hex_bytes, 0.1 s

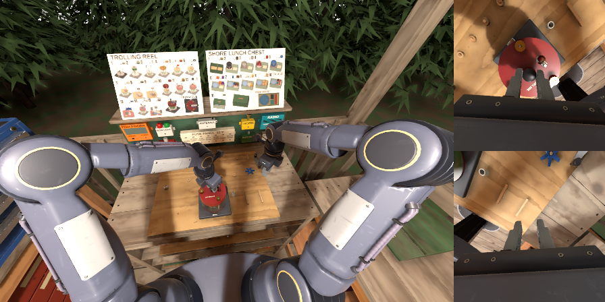R 177 539 417, 0 100 0, 67 0 74, 25. L -65 570 356, 9 99 10, 75 0 -67, 23. Base. Camera 723, 0 70 71, 100 0 0

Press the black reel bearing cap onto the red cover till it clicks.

800800800800800800C5C7FB7FC812800800800FFF800800800
